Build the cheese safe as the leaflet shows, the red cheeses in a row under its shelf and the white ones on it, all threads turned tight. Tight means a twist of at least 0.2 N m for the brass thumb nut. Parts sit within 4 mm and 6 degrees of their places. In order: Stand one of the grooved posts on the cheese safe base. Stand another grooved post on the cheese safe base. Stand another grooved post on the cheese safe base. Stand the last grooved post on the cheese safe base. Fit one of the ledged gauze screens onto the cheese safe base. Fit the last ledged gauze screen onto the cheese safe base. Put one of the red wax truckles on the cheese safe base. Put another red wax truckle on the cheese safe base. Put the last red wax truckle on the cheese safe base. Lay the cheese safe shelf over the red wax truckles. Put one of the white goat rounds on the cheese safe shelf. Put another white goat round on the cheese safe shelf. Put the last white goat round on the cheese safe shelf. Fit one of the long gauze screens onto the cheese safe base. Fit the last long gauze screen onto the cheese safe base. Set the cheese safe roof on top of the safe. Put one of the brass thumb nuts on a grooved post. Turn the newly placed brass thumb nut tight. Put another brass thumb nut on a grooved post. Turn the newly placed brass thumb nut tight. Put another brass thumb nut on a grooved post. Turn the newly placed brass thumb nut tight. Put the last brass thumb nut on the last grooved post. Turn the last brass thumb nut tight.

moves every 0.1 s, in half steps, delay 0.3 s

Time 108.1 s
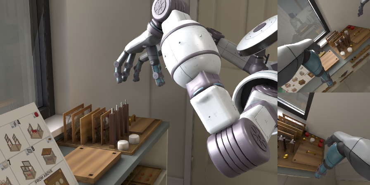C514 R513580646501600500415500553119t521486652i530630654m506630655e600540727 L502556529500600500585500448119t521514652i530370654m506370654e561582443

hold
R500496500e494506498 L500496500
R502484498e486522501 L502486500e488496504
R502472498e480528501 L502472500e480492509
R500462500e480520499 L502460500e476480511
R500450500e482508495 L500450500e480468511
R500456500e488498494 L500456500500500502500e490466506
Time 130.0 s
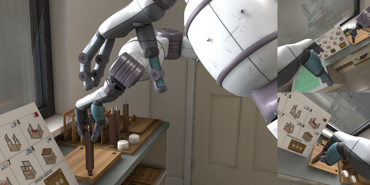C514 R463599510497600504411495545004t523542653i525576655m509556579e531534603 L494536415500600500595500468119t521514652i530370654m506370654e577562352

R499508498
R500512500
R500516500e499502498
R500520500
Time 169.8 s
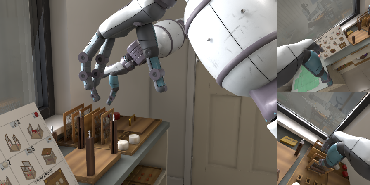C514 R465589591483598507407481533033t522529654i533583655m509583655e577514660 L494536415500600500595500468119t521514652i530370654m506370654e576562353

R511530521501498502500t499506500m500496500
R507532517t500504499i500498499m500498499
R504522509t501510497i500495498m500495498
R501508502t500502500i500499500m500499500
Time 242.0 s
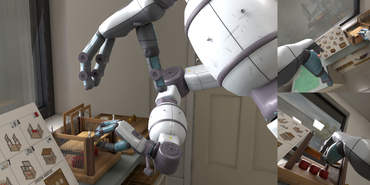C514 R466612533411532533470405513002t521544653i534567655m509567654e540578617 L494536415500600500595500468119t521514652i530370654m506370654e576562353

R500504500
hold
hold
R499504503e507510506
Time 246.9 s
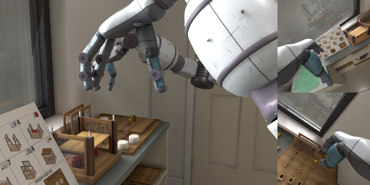C514 R462585629501600500405501532041t521527653i534588655m509589655e581577664 L494536415500600500595500468119t521514652i530370654m506370654e576562352

R494608554t501496500i500504500m500503500e533534506
R496612534t500499500i500501500m500501500e529540501
R497604514t500497500i500503500m500503500e523540497
R497578503
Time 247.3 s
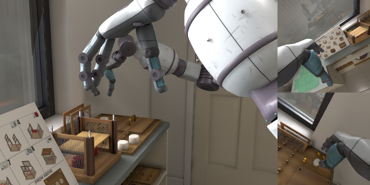C514 R459599650502600499405502532045t521525653i534591655m509591655e589581667 L494536415500600500595500468119t521514652i530370654m506370654e577562352

R500544500
R501516497
hold
hold
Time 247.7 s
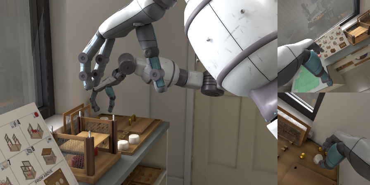C514 R458620655501600500405501532050t521523653i534594655m509594655e593589667 L494536415500600500595500468119t521514652i530370654m506370654e576562352

hold
hold
R500518500
R503534501
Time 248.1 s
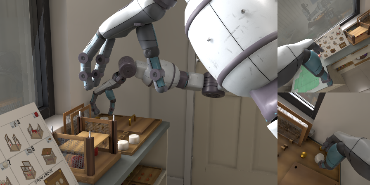C514 R458621655501600500405501532052t521522653i534594655m509594655e594590667 L494536415500600500595500468119t521514652i530370654m506370654e576562352

R503544501
R501540502
R500526500
hold
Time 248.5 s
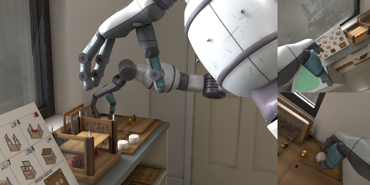C514 R459626655501600500405501532052t521522653i534594655m509594655e594591666 L494536415500600500595500468119t521514652i530370654m506370654e576562352

hold
Rt500502500i500498500m500498500
Rt500505500i500494500m500495500
Rm500495500
Rt500504500i500494500m500495500
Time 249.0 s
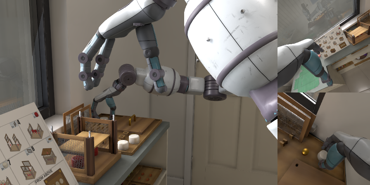C514 R459631655501600500405501532052t521522653i534594655m509594655e595593666 L494536415500600500595500468119t521514652i530370654m506370654e576562352

Rt500503500i500494500m500495500
Rt500503500i500494500m500495500
Rt500503500i500494500m500495500
Rt500499500i500500499m500494500
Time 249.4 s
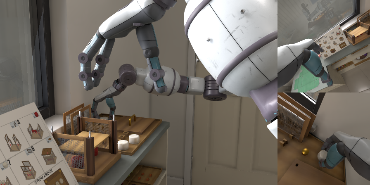C514 R459631655501600500405501532042t521527653i534588655m509589655e595593666 L494536415500600500595500468119t521514652i530370654m506370654e576562352

Rt500503499i500498499m500499499
Rt501506499i500497499m500499499
R500500500t501506499m500501499
R500494500t500504500m500499500
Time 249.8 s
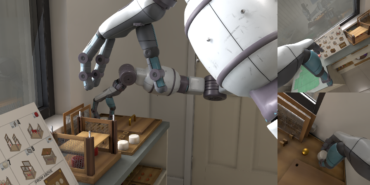C514 R459631655501600500405501532037t521526653i534584655m509584655e595593666 L494536415500600500595500468119t521514652i530370654m506370654e576562352

R500488500
R500478500
R500474500
R500480500
R500490500
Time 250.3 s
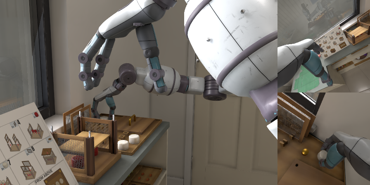C514 R459629655501600500405501532037t521527653i534584655m509585655e595593666 L494536415500600500595500468119t521514652i530370654m506370654e576562352

hold
Rt501505499
hold
hold
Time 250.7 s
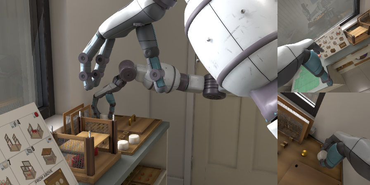C514 R459626655501600500405501532037t521527653i534584655m509585655e595592666 L494536415500600500595500468119t521514652i530370654m506370654e576562352

R500472500m500498499
R499442498e490472506
R500410494500502500500e481460508
R500396485e476458505
